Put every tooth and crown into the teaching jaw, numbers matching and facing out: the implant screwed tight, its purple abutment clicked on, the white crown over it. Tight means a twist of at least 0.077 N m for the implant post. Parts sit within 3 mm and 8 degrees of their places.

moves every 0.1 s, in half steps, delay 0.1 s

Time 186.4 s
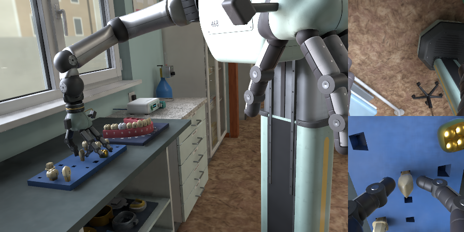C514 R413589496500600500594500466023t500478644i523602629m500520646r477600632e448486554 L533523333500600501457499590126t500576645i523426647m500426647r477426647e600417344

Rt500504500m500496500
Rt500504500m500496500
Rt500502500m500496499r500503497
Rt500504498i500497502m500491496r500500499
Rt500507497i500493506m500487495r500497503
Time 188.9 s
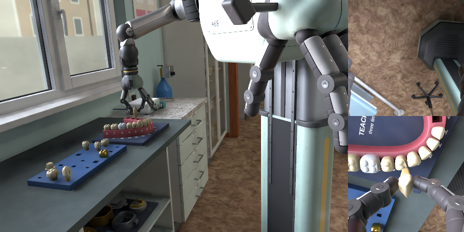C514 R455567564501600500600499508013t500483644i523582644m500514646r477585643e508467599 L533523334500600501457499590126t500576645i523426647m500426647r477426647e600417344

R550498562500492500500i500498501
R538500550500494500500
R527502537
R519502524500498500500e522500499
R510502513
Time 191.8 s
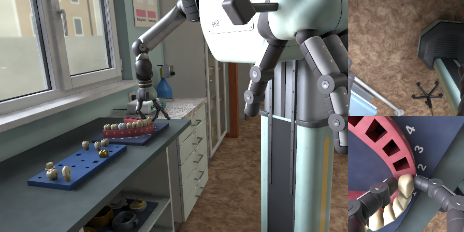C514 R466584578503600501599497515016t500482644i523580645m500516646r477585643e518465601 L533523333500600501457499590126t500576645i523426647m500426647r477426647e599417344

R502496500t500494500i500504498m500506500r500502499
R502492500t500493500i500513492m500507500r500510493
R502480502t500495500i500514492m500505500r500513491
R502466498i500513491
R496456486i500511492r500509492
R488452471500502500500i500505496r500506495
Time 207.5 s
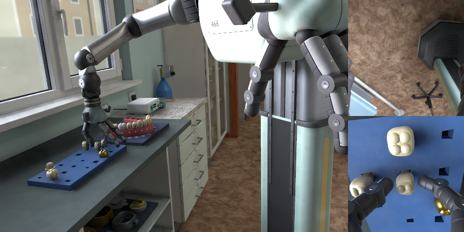C514 R421589519500600499594500466027t500476645i523603629m500521647r477602629e460482572 L533523333500600501457499590126t500576645i523426647m500426647r477426647e600417344

Rt500504500m500495500
Rt500504500m500497500
Rt500501500m500497499
Rt500504499i500497503m500492497r500498501
Rt500507498i500494505m500487495r500495504
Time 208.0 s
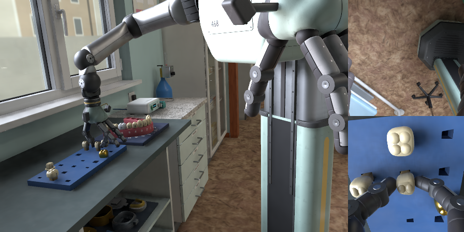C514 R421589519500600499594500466019t500480645i523603629m500517647r477602630e460482572 L533523333500600501457499590126t500576645i523426647m500426647r477426647e600417344

R500492500t500508497i500494505r500494505
R502480500t500509497i500494505m500488496r500494505
R502462500i500494505r500494505
R502444502i500494505r500493505
R507430511500494500500i500493505m500487495r500493505
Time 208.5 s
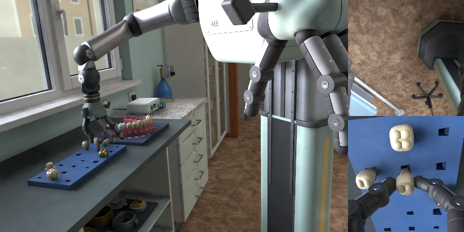C514 R421584519499600499594500466017t500481645i523595636m500516646r477594636e461481573 L533523333500600501457499590126t500576645i523426647m500426647r477426647e600417344

R518422530500484500500
R535434556502474498500r500495503
R551454584502464498500
R561478599500458500500i500498501
R564492607500452500500r500497501
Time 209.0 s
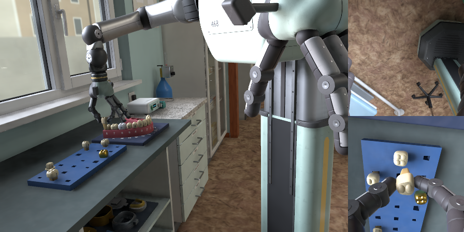C514 R430568534500600500599500487017t500481645i523589640m500516646r477586642e473475584 L533523333500600501457499590126t500576645i523426647m500426647r477426647e600417344

R564498607500450498500i500498501r500497501
R562498607502448498500i500497502r500497502e600482542 Le496498499
R562498605502448500500i500497502r500495502e601486534
R563500603500450500500
R563500601500454498500i500499500r500498501
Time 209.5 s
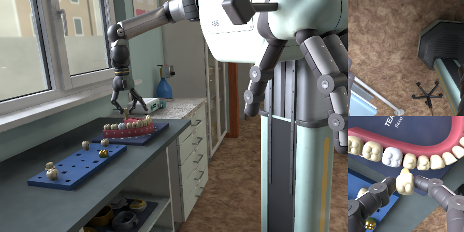C514 R446567562500600500594500534017t500481645i523585643m500516646r477580644e501469598 L533523333500600501457499590126t500576645i523426647m500426647r477426647e600416344

R556498596502460500500r500498501
R549498583502468500500e567482506
R541500567500478500500i500497501e557490503
R531502551500486500500
R523502535502490500500i500496502
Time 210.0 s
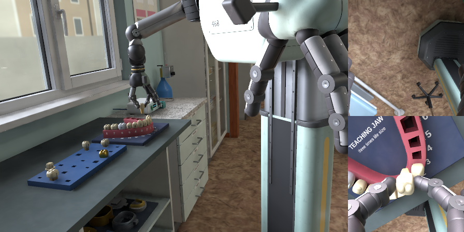C514 R459568585501600500580500560017t500481645i523582643m500516646r477578645e522464601 L533523333500600501457499590126t500576645i523426647m500426647r477426647e599416344

R514500518i500496502
R507500509500498500500
hold
hold
hold
R502506498
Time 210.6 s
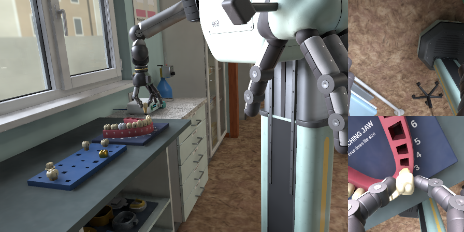C514 R461568588501600500578499563017t500481645i523578645m500516646r477577645e525462601 L533523333500600501457499590126t500576645i523426647m500426647r477426647e599417344

R502516498
R502526498502500500500
R502532500
R502536500
R502536500e484514500
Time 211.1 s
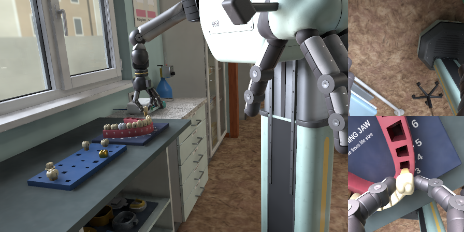C514 R461574588501600501577499563017t500481645i523578645m500516646r477577645e522463601 L533523333500600501457499590126t500576645i523426647m500426647r477426647e599417344

R502534500e484512500
R500532500e486514500
R502524502e488508500
R502514500e490502499
R502506500e498500500
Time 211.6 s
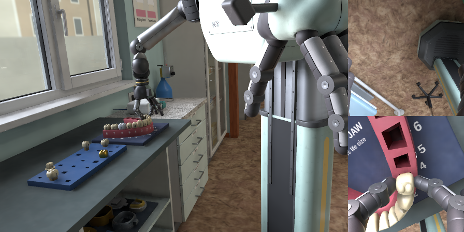C514 R461583588501600501578498563017t500481645i523578645m500516646r477577645e518466601 L533523333500600501457499590126t500576645i523426647m500426647r477426647e599417344

hold
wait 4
Rt500504499m500494498
R502498500t500500499m500499500
Rt500499500m500501500
hold
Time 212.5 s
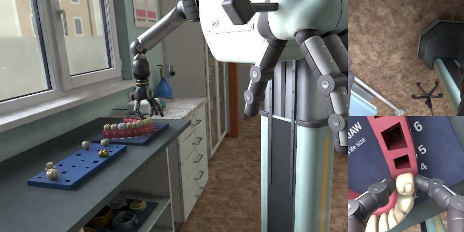C514 R461584588501600501578499563019t500480644i523578645m500517647r477577645e518466601 L533523333500600501457499590126t500576645i523426647m500426647r477426647e599416344

Rt500499500m500501500
R502498500t500499500
R502496500t500495500i500502499m500505500r500502499
R502490500t500494500i500513493m500506500r500513493
R502478500t500496500i500518489r500514492
R502466498i500518488r500514492
R495456491500504500500i500513491r500513491
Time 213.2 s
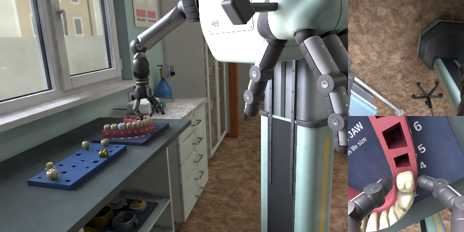C514 R461581588501600501578499563030t500475645i523588640m500523647r477587641e519465601 L533523333500600501457499590126t500576645i523426647m500426647r477426647e599416344

R483450478500508500500i500508494r500511492
R464460452500518500500i500504496r500507494e474512499
R443478429500526500500i500502498r500504496
R431490416498534500500r500502498
R426496410498540500500
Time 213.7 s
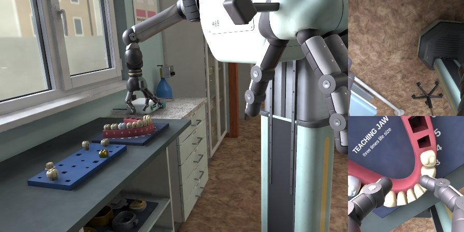C514 R453571578501600501585499553032t500474645i523601630m500524647r477601631e514466600 L533523333500600501457499590126t500576645i523426647m500426647r477426647e599417344

R426498408500546500500r500501499
R426498406500548500500
R428498408498548502500
R428498408498550502500
R428500410500548502500
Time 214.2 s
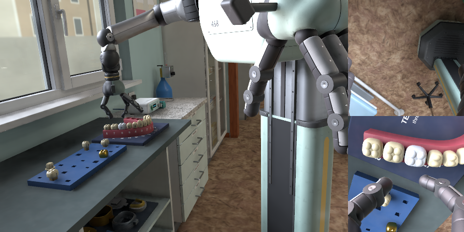C514 R433571554501600500599499514032t500474645i523602629m500524647r477602629e488472593 L533523333500600501457499590126t500576645i523426647m500426647r477426647e600417344

R428502410500546502500
R435508417500538500500e413512436
R442514425500532500500
R452516441500524502500
R466524456500516502500
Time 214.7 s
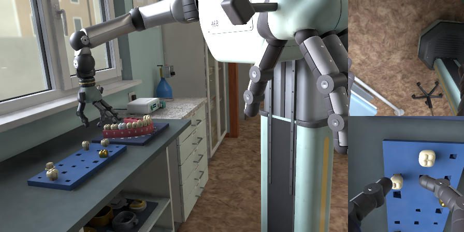C514 R414573531501600500597499475032t500474645i523602629m500524647r477602629e464476577 L533523333500600501457499590126t500576645i523426647m500426647r477426647e600416344

R481524474498510502500
R492522487498506502500
R500512496
R502504500500500500500
hold
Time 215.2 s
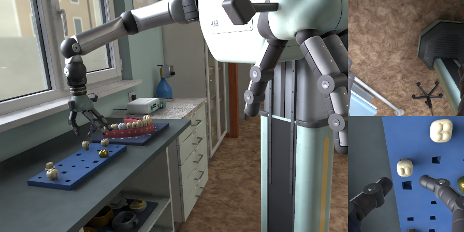C514 R409579524500600500594500466032t500474645i523602629m500524647r477602629e458479571 L533523333500600501457499590126t500576645i523426647m500426647r477426647e600416345

hold
R500506502
R500514502
R502522502
R502528502
